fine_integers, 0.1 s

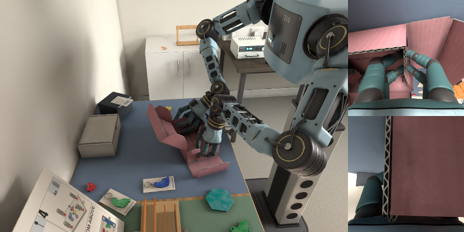R 444 -54 43, 78 17 -60, -21 98 0, 29, tips 18 -15 129, 19 30 128, -19 21 127, -19 -20 129. L 370 112 29, 27 3 -96, -11 99 0, 0, tips 18 6 129, 19 -7 128, -19 -7 128, -19 8 128. Base. Camera 507 770 690, -4 -81 -59, -100 6 -2
44366,-5449,4346,-2360,22091,1176,2880,1813,-1482,12918,1857,3017,12847,-1857,2142,12650,-1857,-2033,12938,37049,11213,2910,-1518,28592,156,0,1801,585,12912,1857,-741,12801,-1857,-654,12781,-1857,832,12811,0,0,0

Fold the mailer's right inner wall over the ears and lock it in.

44944,-5378,5297,-2833,22047,1402,2597,1814,-1456,12907,1857,2784,12899,-1857,2542,12650,-1857,-2070,12948,37035,11197,2669,-1475,28627,147,0,1880,-588,12328,1957,1154,11634,-1757,357,12263,-1757,-267,12410,-9,6,4
